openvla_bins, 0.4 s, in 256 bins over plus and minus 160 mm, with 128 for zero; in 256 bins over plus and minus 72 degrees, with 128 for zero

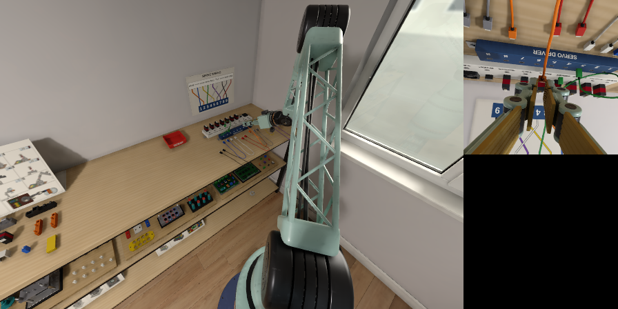R 107 -227 1205, -63 -3 77, -71 41 -57, 11. Base. Camera 752, 0 -73 -68

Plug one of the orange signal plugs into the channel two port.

99 115 116 108 133 110 0 128 128 128
